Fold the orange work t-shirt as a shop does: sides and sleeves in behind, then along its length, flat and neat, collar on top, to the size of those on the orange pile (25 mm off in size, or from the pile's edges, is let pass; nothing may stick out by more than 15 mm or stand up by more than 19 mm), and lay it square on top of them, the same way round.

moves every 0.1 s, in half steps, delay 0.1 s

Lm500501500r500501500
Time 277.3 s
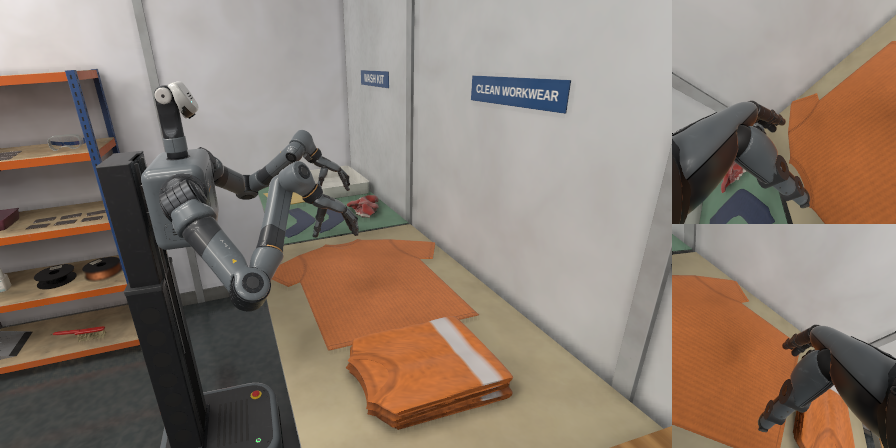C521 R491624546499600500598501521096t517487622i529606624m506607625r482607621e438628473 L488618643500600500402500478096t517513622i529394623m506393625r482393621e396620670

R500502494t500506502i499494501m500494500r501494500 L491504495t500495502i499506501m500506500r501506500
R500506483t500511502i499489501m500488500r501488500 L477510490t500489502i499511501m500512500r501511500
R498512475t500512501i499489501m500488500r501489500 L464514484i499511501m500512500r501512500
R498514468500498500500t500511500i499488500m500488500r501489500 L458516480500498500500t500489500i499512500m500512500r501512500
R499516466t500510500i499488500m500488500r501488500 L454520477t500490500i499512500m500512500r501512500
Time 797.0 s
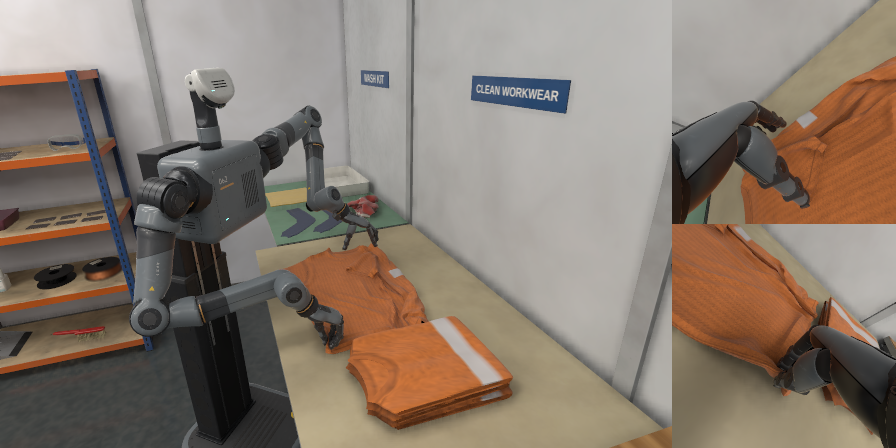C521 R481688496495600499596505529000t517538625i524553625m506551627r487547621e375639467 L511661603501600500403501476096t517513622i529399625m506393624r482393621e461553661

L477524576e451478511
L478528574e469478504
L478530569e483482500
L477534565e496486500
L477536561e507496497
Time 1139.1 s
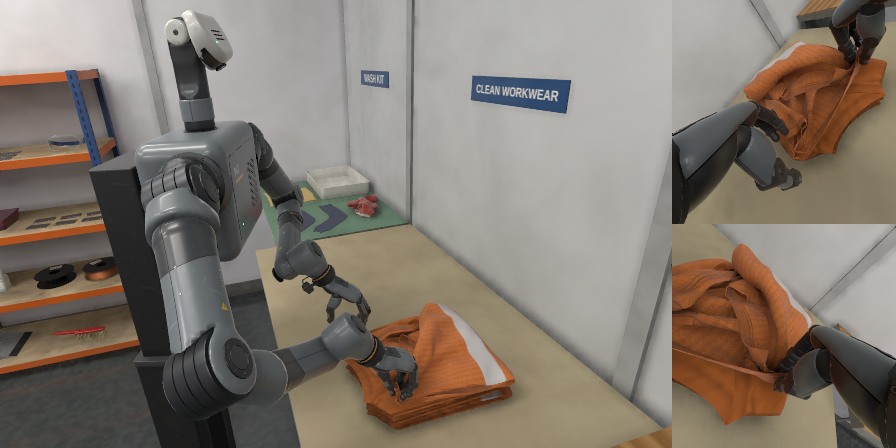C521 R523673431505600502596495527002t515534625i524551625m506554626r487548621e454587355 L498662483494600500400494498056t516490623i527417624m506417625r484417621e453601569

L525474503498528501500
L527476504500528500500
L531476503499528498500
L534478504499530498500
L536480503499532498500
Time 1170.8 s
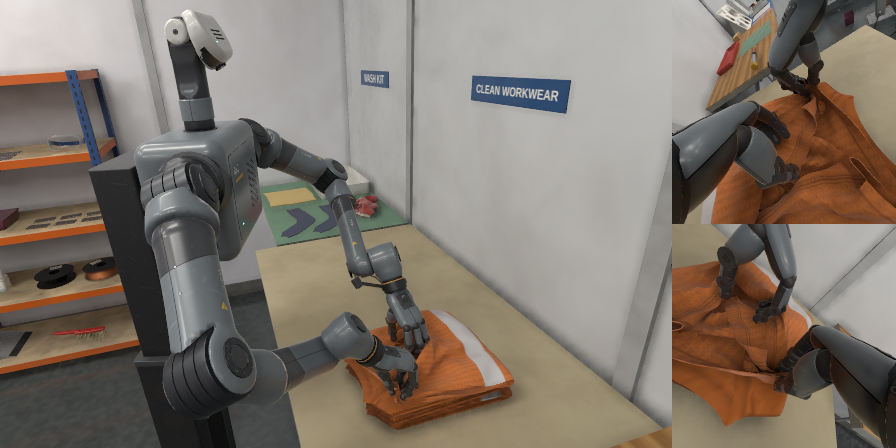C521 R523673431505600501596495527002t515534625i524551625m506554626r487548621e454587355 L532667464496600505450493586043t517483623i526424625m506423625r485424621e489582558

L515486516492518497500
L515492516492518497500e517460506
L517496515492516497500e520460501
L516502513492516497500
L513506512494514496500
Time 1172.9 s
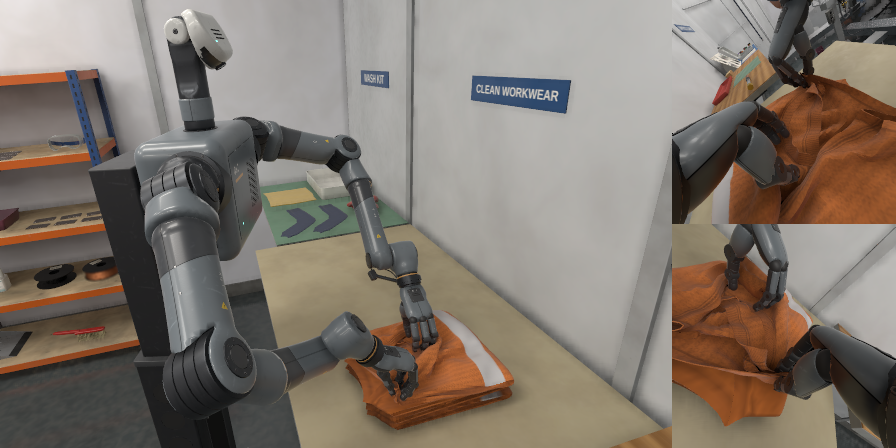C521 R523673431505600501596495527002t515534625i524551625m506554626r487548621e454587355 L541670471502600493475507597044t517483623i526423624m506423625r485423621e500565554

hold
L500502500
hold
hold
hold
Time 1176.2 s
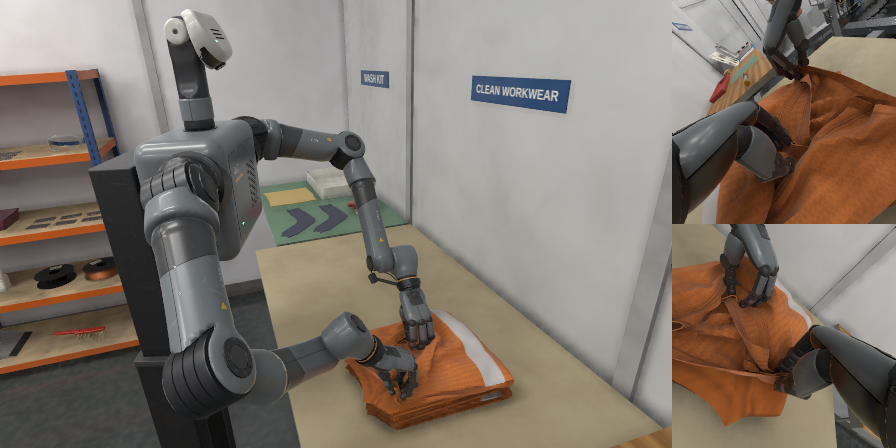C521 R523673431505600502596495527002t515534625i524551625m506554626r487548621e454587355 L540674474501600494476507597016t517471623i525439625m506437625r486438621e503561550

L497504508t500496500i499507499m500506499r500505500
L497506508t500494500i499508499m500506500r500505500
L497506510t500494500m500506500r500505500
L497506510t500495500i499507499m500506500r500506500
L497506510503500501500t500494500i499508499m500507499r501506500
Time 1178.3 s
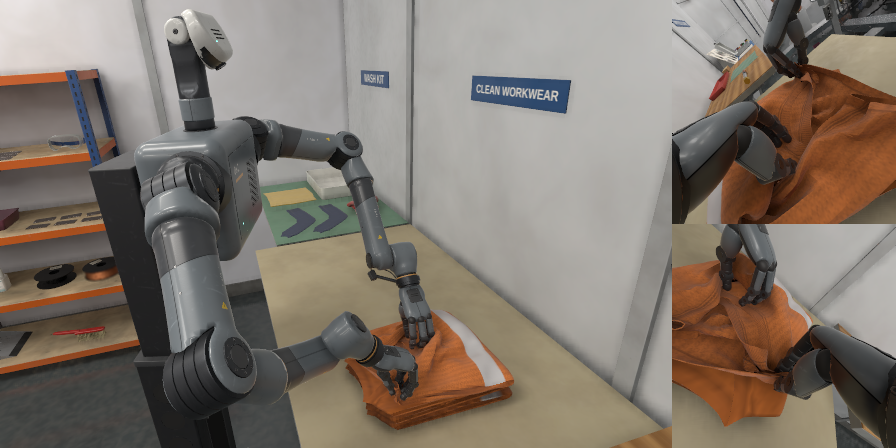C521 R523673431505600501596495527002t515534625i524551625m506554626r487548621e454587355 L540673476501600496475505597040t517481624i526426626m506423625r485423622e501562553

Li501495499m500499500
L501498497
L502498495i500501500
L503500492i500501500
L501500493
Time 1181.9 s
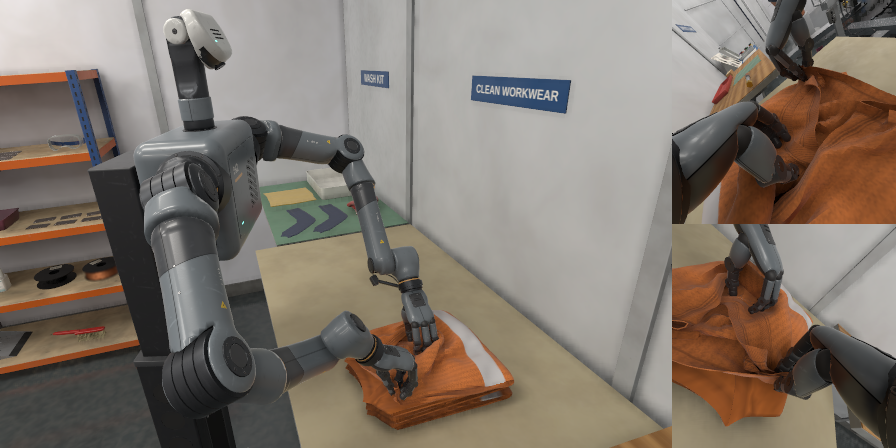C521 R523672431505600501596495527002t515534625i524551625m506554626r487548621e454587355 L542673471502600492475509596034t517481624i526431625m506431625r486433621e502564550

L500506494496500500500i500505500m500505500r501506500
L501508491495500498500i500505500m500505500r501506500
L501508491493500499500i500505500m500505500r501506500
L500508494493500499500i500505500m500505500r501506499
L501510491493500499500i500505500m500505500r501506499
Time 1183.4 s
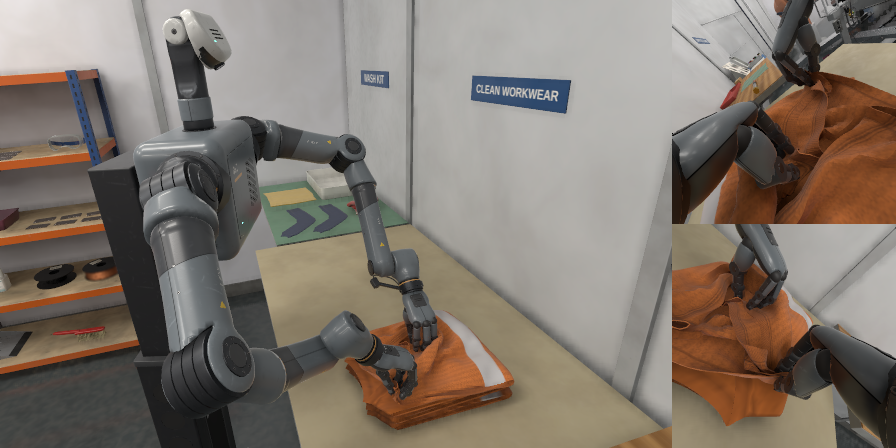C521 R522672431505600501596495527002t515534625i524551625m506554626r487548621e454587355 L543673468505599484475517595012t516481624i523454623m506451624r487452621e503563547

L498508494496500500500i500504499
Lt501490499m500504500
Lt501490499
Lt502489498m500503499
Lt502488498
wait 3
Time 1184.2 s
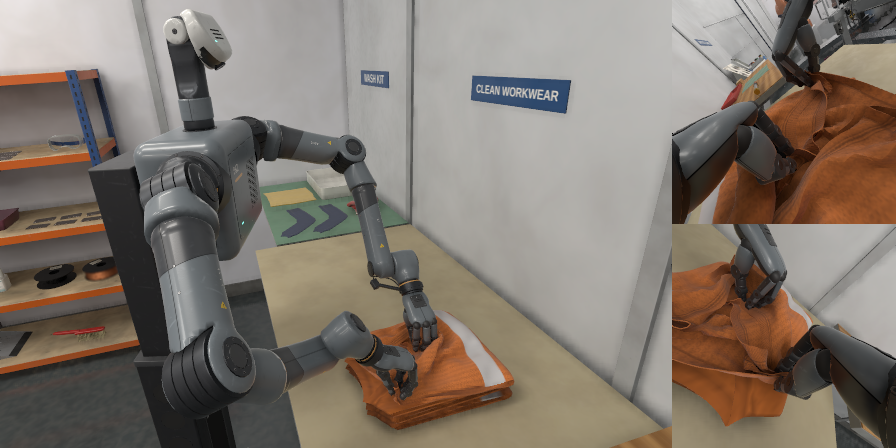C521 R522672431505600501596495527002t515534625i524551625m506554626r487548621e454587355 L543673468505598482475519595002t516474623i523456623m506454624r487452621e503564547

L497508497501502502500t502487498
L497508499506502504500t502487497
L497508499510500504500i500504498
L498506501512500504500t502487497
L497504503510500504500
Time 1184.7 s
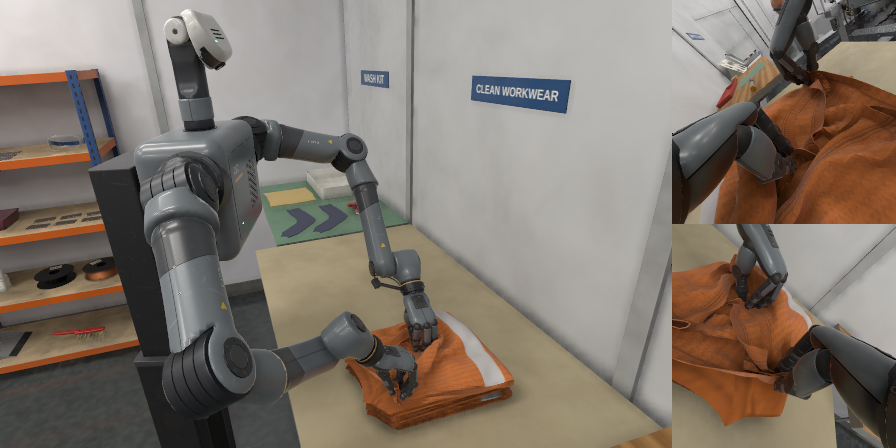C521 R523672431505600501596495527002t515534625i524551625m506554626r487548621e454587355 L543673468503599487475513596002t516473623i523456623m506453624r487452621e504562546

L496504501510500503500
L498504501510500503500
L498504501508500503500
L498502501
hold
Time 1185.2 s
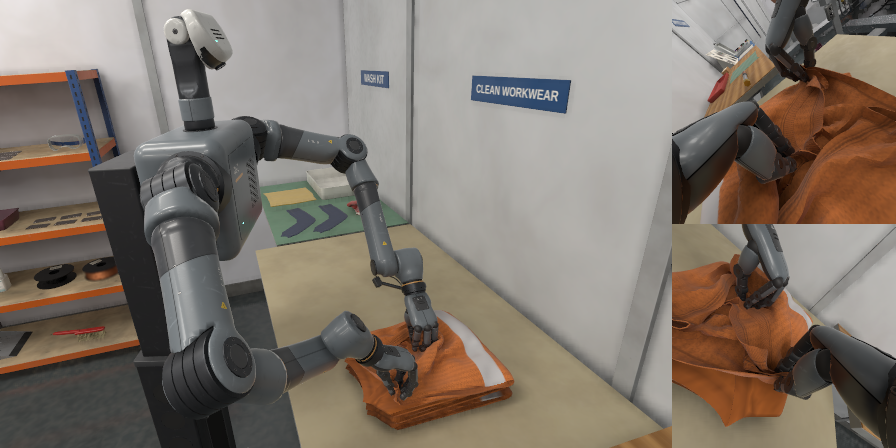C521 R523672431505600501596495527002t515534625i524551625m506554626r487548621e454587355 L543673468501600495475505597002t516473624i523456623m506453624r487452621e504563546

L499500503
L499498503
L499496503
L500492500
L499488498
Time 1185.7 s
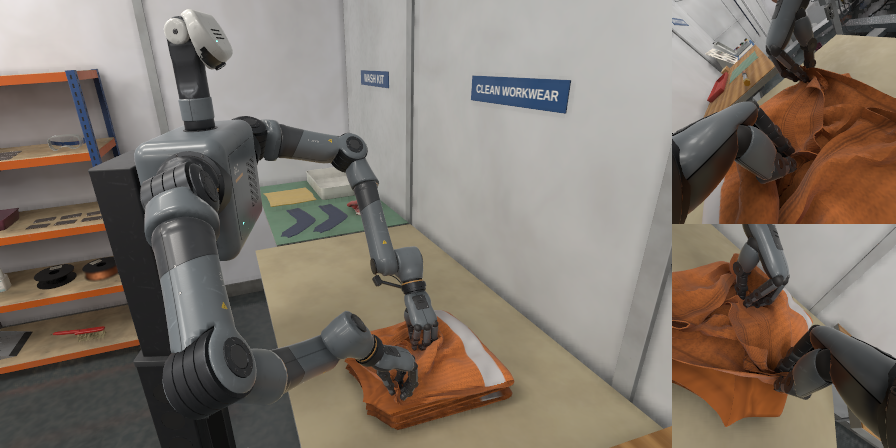C521 R523672431505600501596495527002t515534625i524551625m506554626r487548621e454587355 L543672469500600496475504597002t516473624i523456623m506453624r487452621e504562546

L499486498
L500484500
L502484499
L499490498
L499496498
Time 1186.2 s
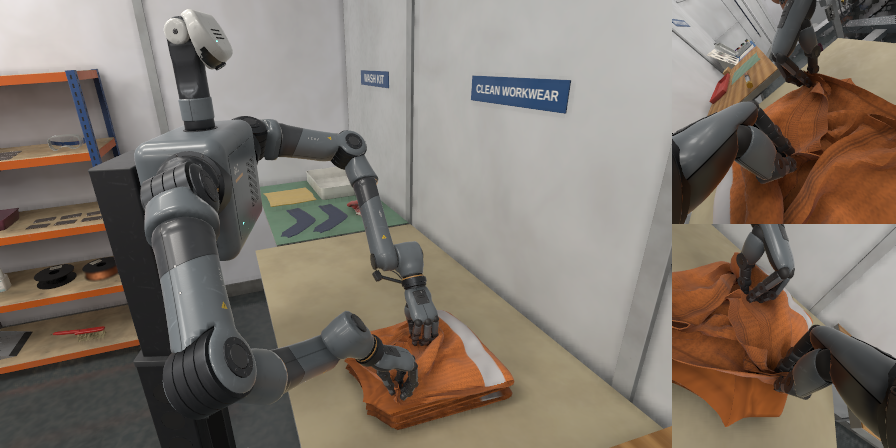C521 R523672431505600501596495527002t515534625i524551625m506554626r487548621e454587355 L543669468500600496475504597002t516473624i523456623m506454624r487452621e504561549

hold
hold
hold
hold
L497494497500498500500
L497488497500496500500
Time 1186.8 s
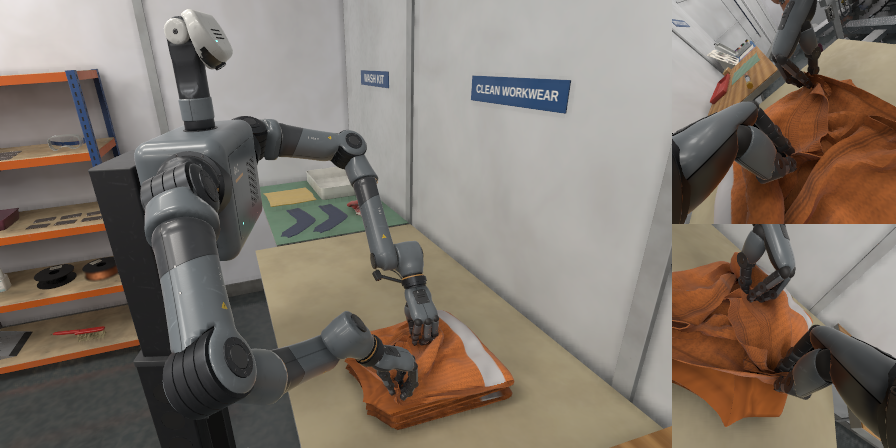C521 R523672431505600501596495527002t515534625i524551625m506554626r487548621e454587355 L543668468500600496475504597002t516473624i523456623m506454624r487452621e504560548

L497484499500492500500
L497482497499490498500
L496480495499490498500
L493478494500490500500
L493476494500488500500
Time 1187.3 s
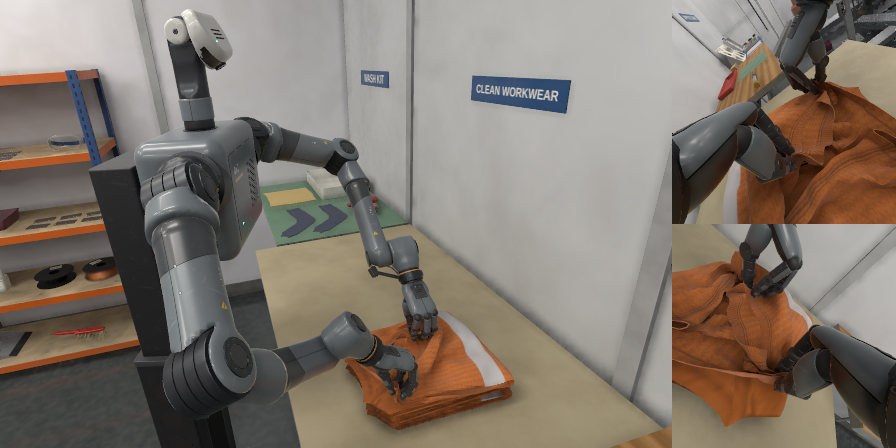C521 R523672431505600501596495527002t515534625i524551625m506554626r487548621e454587355 L542664467501600496467504594002t516473624i523456623m506454624r487452621e498567556

L491476495497488499500
L488476496497488499500
L486476497500488500500
L486476497500486500500
L483478496499486498500
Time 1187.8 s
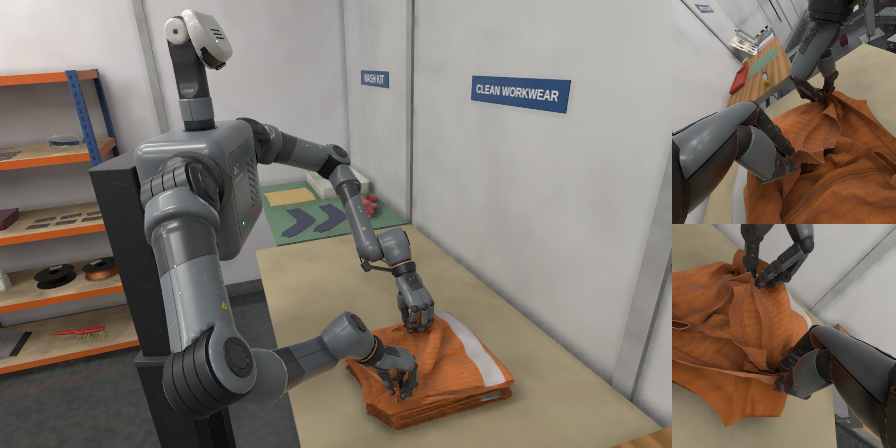C521 R523672431505600501596495527002t515534625i524551625m506554626r487548621e454587355 L538656466502600495455505589001t516473624i523456623m506454624r487452621e490573563

L480480497499488498500
L480482497499488498500
L480486499500488500500
L478488500498490501500t502487497
L478490500498490501500
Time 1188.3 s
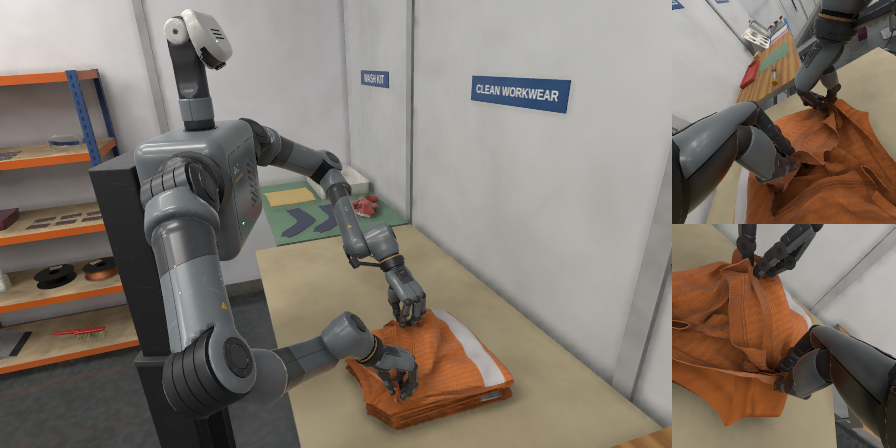C521 R523672431505600501596495527002t515534625i524551625m506554626r487548621e454587355 L534652466503600495446506584001t516473623i523456623m506454624r487452621e485578567

L481492501500490500500
L484494502499492498500
L487496501499494498500
L492498501
L497498499
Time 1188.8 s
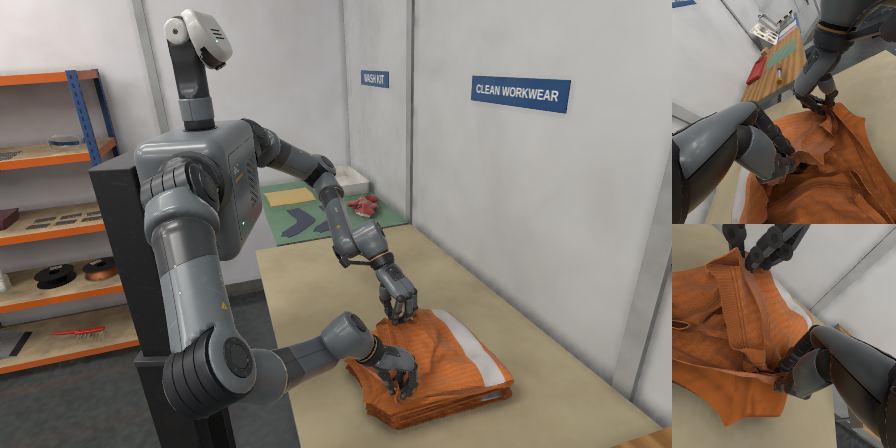C521 R523672431505600501596495527002t515534625i524551625m506554626r487548621e454587355 L529650466505600495440507580001t516473623i523456623m506454624r487452621e480581569

hold
hold
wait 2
L494502502503496501500
L489502504503492503500
L485502506504490505500
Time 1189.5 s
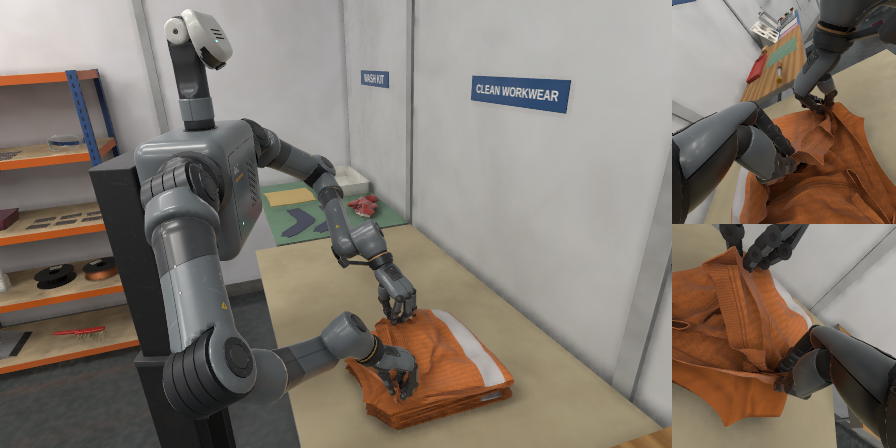C521 R523672431505600501596495527002t515534625i524551625m506554626r487548621e454587355 L528651467504600496438506578001t516473623i523456623m506454624r487452621e480581569

L483504507505490507500
L483504507505488507500
L481506507507488506500
L480506508507488508500
L480508508507486508500
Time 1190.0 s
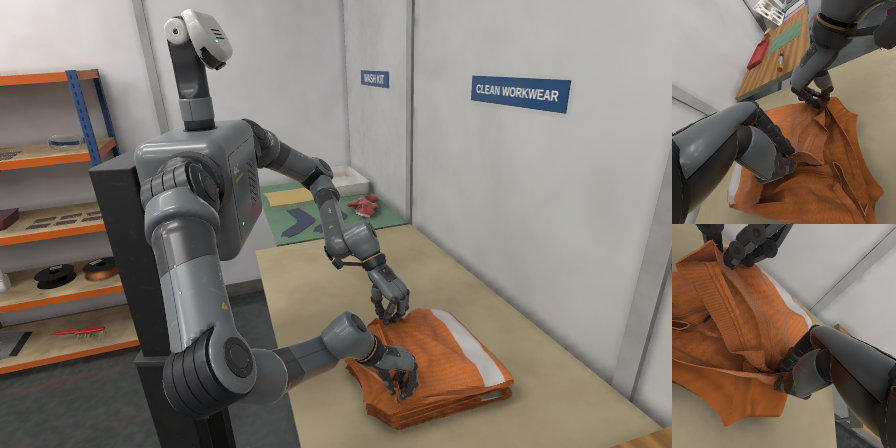C521 R523672431505600501596495527002t515534625i524551625m506554626r487548621e454587355 L523652469498600501430498572001t516473623i523456622m506454624r487452621e478584569

L480510508507484508500
L480512508507486508500
L480512508507486508500
L480512508507486508500
L481512507505486507500
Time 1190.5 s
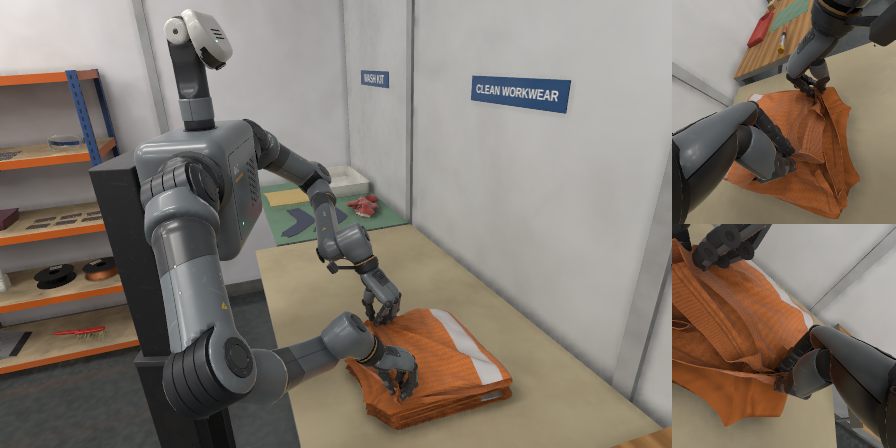C521 R523672431505600501596495527002t515534625i524551625m506554626r487548621e454587355 L517655472489599507421487559002t516473623i523456622m506453624r487452621e476587568

L484514509505488507500
L486514508507488506500
L488512507507488506500
L490510506505490507500
L491510506504492505500
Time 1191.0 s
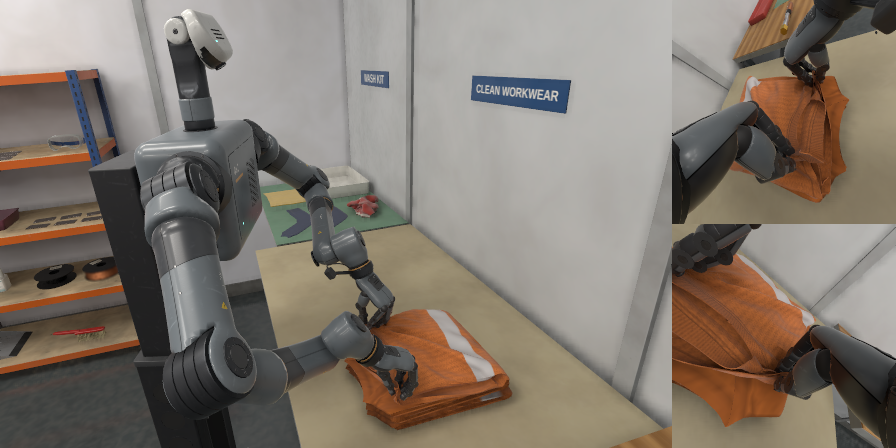C521 R523672431505600502596495527002t515534625i524551625m506554626r487548621e454587355 L513659474483598510415480549002t515473623i523456622m506453625r487452621e474590567

Le504498499
hold
hold
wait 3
L498504501499500498500
L497510503499500496500
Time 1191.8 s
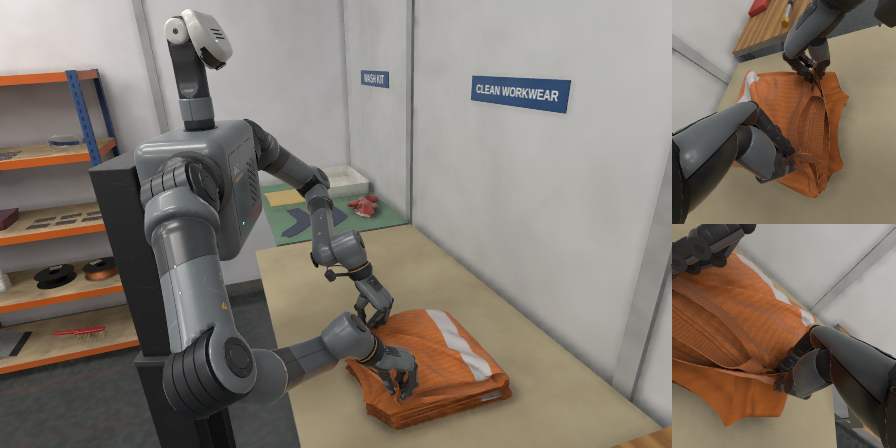C521 R523672431505600502596495527002t515534625i524551625m506554626r487548621e454587355 L513659474482598511415479548002t515473623i523456622m506453625r487452621e475590566

L498514505496500495500
L498516505495500493500
L496518506497500493500
L496518506497500493500
L498518505494500491500
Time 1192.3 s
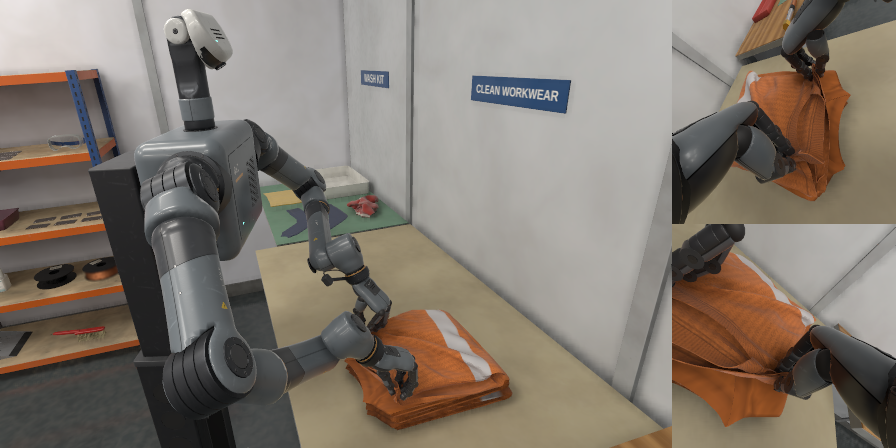C521 R523672431505600502596495527002t515534625i524551625m506554626r487548621e454587355 L512664475488599508414486549002t515473623i523456622m506453625r487452621e470592568

L498520505494500491500
L499520507495500493500
L500516504495500493500
L500514504497500493500
L499512503498500494500
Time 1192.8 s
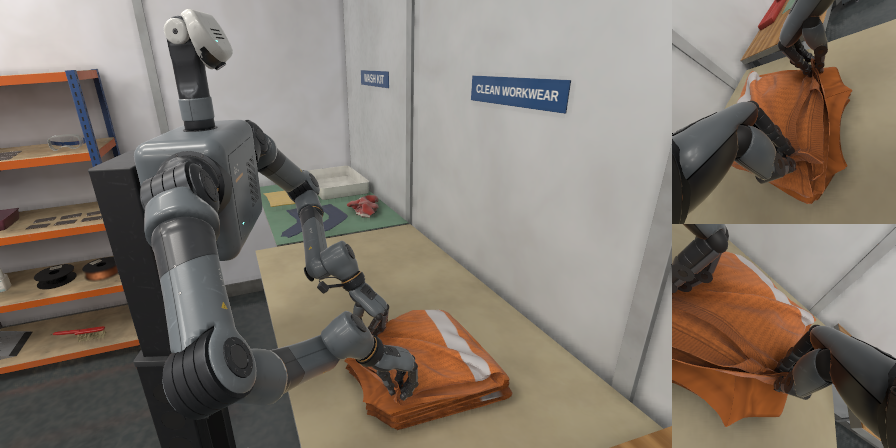C521 R523672431505600501596495527002t515534625i524551625m506554626r487548621e454587355 L512669476495600503413494549002t515473623i523456623m506453625r487452621e465594569

L498506501
hold
hold
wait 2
R497500499499500503500t503515496i500494498m500496498r500503501 L499500503497500499500t502489498i500499500m500500499r500497500
R495500498498500505500t502501498i501508501m500508499r499512501 L499500503496500495500t502499499i501486503m500487501r499488501
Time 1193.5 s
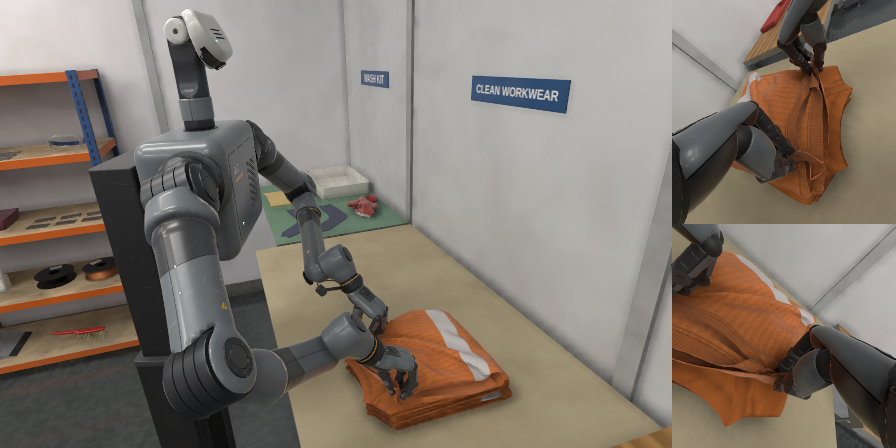C521 R523672431505600501596495527002t515534625i524551625m506554626r487548621e454587355 L512670476497600502413496550002t515473623i523456623m506453625r487452621e464594569

R490502496498500505500t502485499i502521501m500518499r497530502 L497500503498498494500t502510500i503470503m500472502r498473501
R485502495498500505500t502480499i503527499m500523499r497531501 L495500504498498494500t501515500i503469502m500471501r497470501
R483502494498500505500t501481500i502525497m500518499r498519498 L495500504496500495500i502478499m500480498r498481499
R483502494499500507500t500491500i501513498 L495502504i501489498
R483502494499500507500i500504500 L496502506499500496500m500498499r500498499
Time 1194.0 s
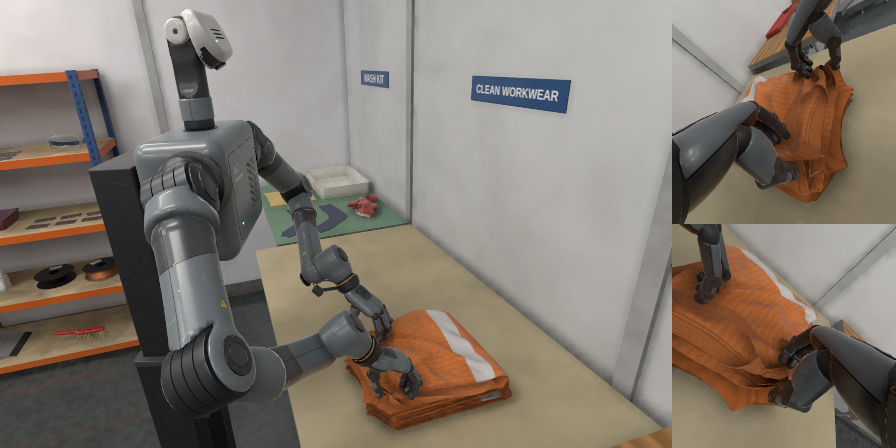C521 R519673430500600499596501527048t517515624i526579624m506578625r484580622e455586354 L511670477501600499413502549047t517485623i526423626m506421625r485421622e461595571

R484500493500500504500 L495502509498500494500
R482502492498500505500 L495504509496500495500i500499500
R480502493498500505500 L494502507496500495500
R480500493498500505500 L495500509498500494500
R482500492499500507500 L495500509498500494500
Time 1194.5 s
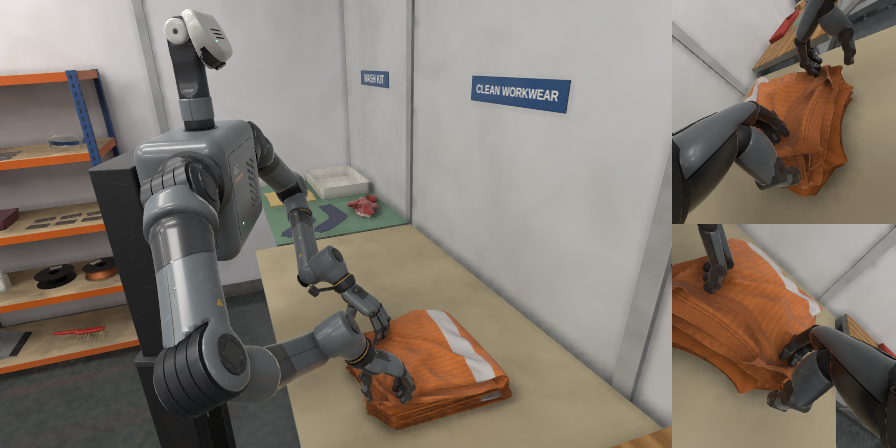C521 R514673428495600498596506527051t517513624i527580625m506581624r484581621e453584352 L510670479506600496413507549050t517487623i527420625m506420624r484420621e457595573

R482502492499500507500m500499500 L496500510498500494500
R483502494498500505500 L496502510e490494508
R481502495 L495502509497500499500e495494509
R480500493 L495500509e495494509
R482494492 L497492508e497492508
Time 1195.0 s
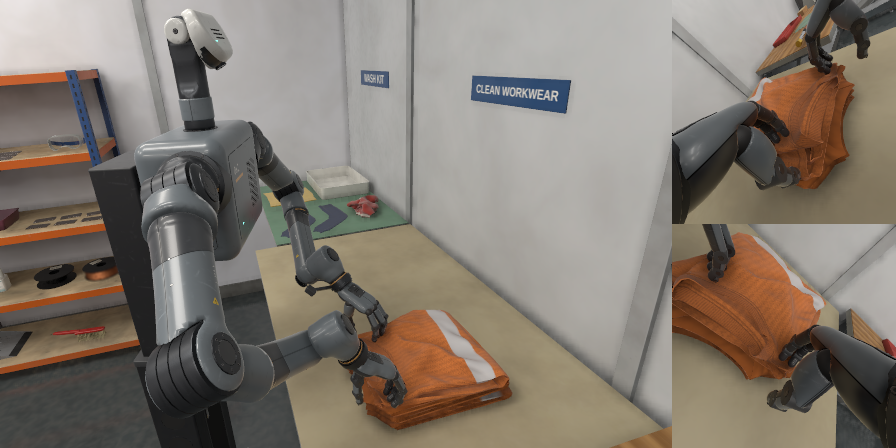C521 R509673426490599497596510527051t517513624i527580625m506580624r484581621e452582351 L509671482509599494414511549050t517487623i527420625m506420624r484420621e454594575

R484486493 L499486507e499490509
R485482495 L498484505e501490508
R487482494 L500482504500498500500e500492506
R492480497501500502500 L501482502501494502500e503494503
R498476501500500504500 L500482500501490504500
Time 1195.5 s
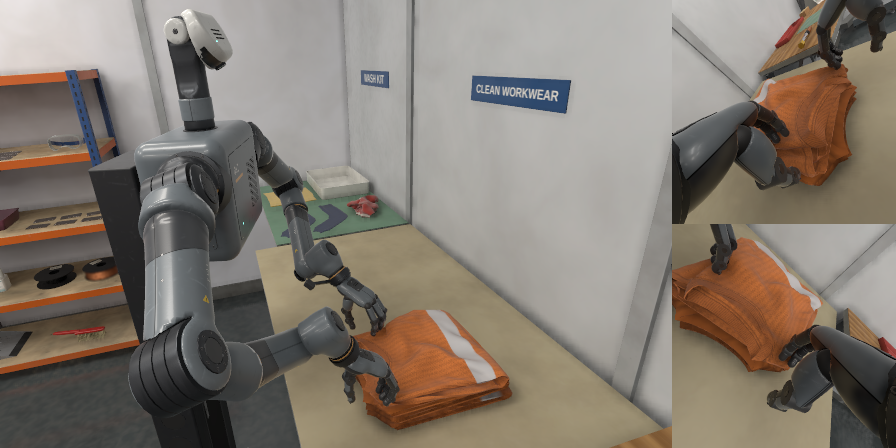C521 R504669425490599497596510527050t517513624i527580625m506580624r484581621e449578348 L509666484509599495412510547050t517487623i527420625m506420624r484420621e453591577

R504472500 L503480501501488508500
R509468501500500504500 L504476500501486508500
R512466504498500505500e522476496 L505474502502486510500
R517464504498500505500 L505472502502484510500
R521464504498500505500 L506472504502482510500
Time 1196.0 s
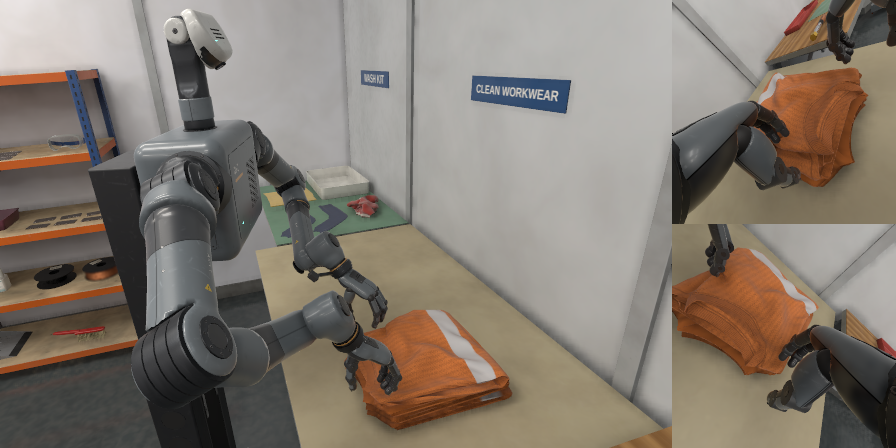C521 R506661425486599496595514527050t517513624i527580625m506580624r484581621e452573346 L509660484502600496407503537050t517487623i527420625m506420624r484420621e455591577

R524464506498500505500 L508470503503480512500
R526464507499500507500 L510468504503480512500
R531464507499500507500 L510468504503480512500
R534464510498500505500 L513468506503478514500
R537466511498500505500 L514468507503478514500e525498492
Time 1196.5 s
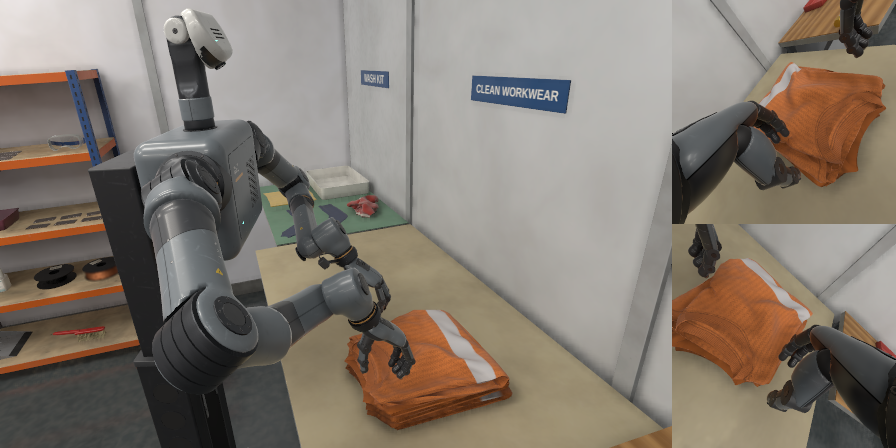C521 R514651427481598495595520526050t517513624i527580625m506580624r484581621e459569347 L511652485491600497402492518050t517487623i527420625m506420624r484420621e458591576

R539470510499500507500 L515468505503480512500
R538472508499500507500 L517472506503480512500
R537472511498498505500 L519472505503480512500
R537476511498500505500 L519474505503482512500
R537478511500500504500 L519476505503482512500
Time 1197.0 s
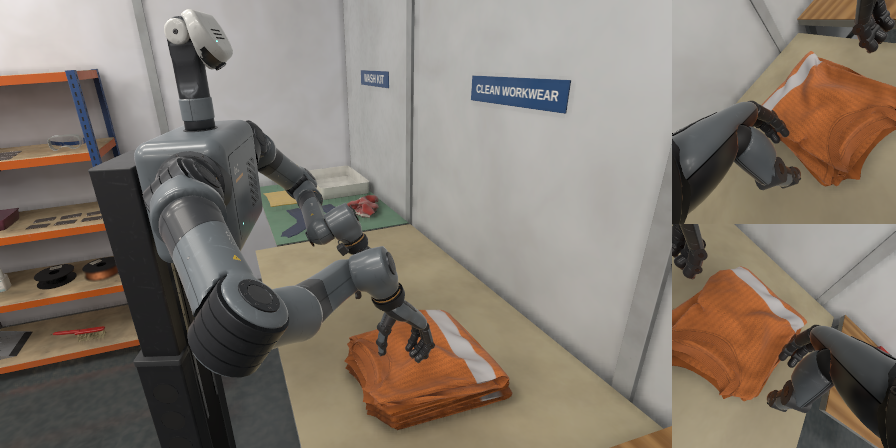C521 R525643430475596493593526526050t517513624i527580625m506580624r484581621e469566351 L516643487479598496402479497050t517487623i527420625m506420624r484420621e465591572

R536482509500500504500e530490516 L519480505502482510500
R533484508497500503500 L522482502501484508500
R530488510497500503500 L522486502501486508500
R527490508499500503500 L518490501501488508500
R521492509501500502500 L515492500502490506500
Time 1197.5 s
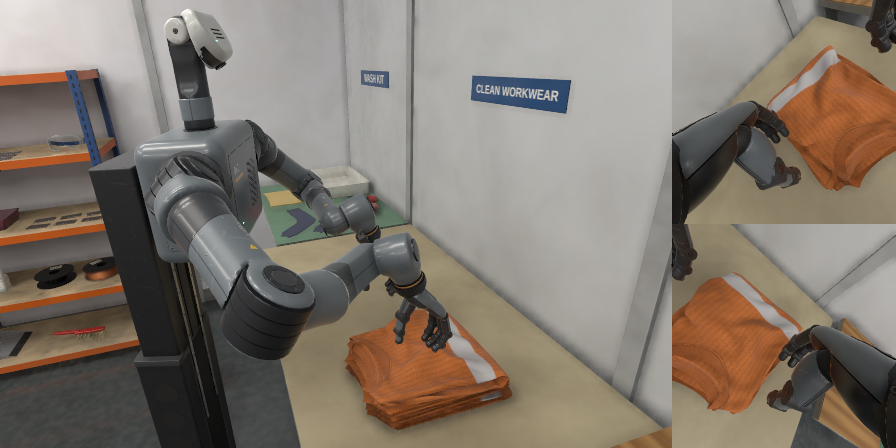C521 R533639432471595492592530525050t517513624i527580625m506580624r484581621e475565355 L521639487472596493406471483050t517487623i527420625m506420624r484420621e469592569

R512494504501500502500 L511496500501494504500
L502498499
hold
hold
R515500505499500498500 L514500503501498497500
